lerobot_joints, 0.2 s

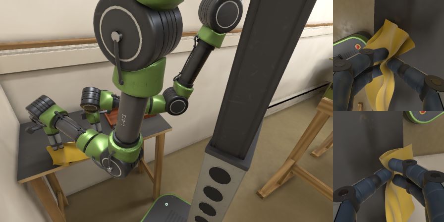R joints -45 14 88 -34 -90 -112, 465 84 908, -7 3 -100, -88 46 7, 0, tips 0 -4 144, 12 8 147, -12 11 145. L joints 5 6 99 19 -75 148, 541 230 908, -8 4 -100, 88 -46 -8, 0, tips 0 6 144, 12 -8 146, -12 -9 145. Torso joints 713. Base. Camera -133 499 1526, 40 -72 -57, -85 -52 7
{"right_j1.pos": -44.6, "right_j2.pos": 14.2, "right_j3.pos": 88.1, "right_j4.pos": -34.0, "right_j5.pos": -90.1, "right_j6.pos": -111.6, "right_grip.pos": 0, "right_thumb_x.pos": 0.0, "right_thumb_y.pos": -3.8, "right_thumb_z.pos": 144.0, "right_index_x.pos": 11.5, "right_index_y.pos": 8.2, "right_index_z.pos": 146.6, "right_middle_x.pos": -11.5, "right_middle_y.pos": 11.3, "right_middle_z.pos": 145.1, "left_j1.pos": 4.6, "left_j2.pos": 5.5, "left_j3.pos": 99.4, "left_j4.pos": 18.7, "left_j5.pos": -74.8, "left_j6.pos": 147.8, "left_grip.pos": 0, "left_thumb_x.pos": 0.0, "left_thumb_y.pos": 6.0, "left_thumb_z.pos": 143.7, "left_index_x.pos": 11.5, "left_index_y.pos": -8.2, "left_index_z.pos": 145.7, "left_middle_x.pos": -11.5, "left_middle_y.pos": -8.9, "left_middle_z.pos": 145.1, "t1.pos": 713.3, "forward.pos": 0.0, "left.pos": 0.0, "turn_left.pos": 0.0}

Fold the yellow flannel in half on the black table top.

{"right_j1.pos": -36.8, "right_j2.pos": 17.8, "right_j3.pos": 80.0, "right_j4.pos": -26.8, "right_j5.pos": -84.5, "right_j6.pos": -116.1, "right_grip.pos": 0, "right_thumb_x.pos": 0.0, "right_thumb_y.pos": 1.1, "right_thumb_z.pos": 141.7, "right_index_x.pos": 11.5, "right_index_y.pos": 1.4, "right_index_z.pos": 144.1, "right_middle_x.pos": -11.5, "right_middle_y.pos": 10.9, "right_middle_z.pos": 144.8, "left_j1.pos": -0.1, "left_j2.pos": 14.5, "left_j3.pos": 84.7, "left_j4.pos": 13.5, "left_j5.pos": -73.3, "left_j6.pos": 151.6, "left_grip.pos": 0, "left_thumb_x.pos": 0.0, "left_thumb_y.pos": 2.8, "left_thumb_z.pos": 142.3, "left_index_x.pos": 11.5, "left_index_y.pos": -3.4, "left_index_z.pos": 143.8, "left_middle_x.pos": -11.5, "left_middle_y.pos": -6.0, "left_middle_z.pos": 144.1, "t1.pos": 713.3, "forward.pos": -0.1, "left.pos": 0.1, "turn_left.pos": 0.0}
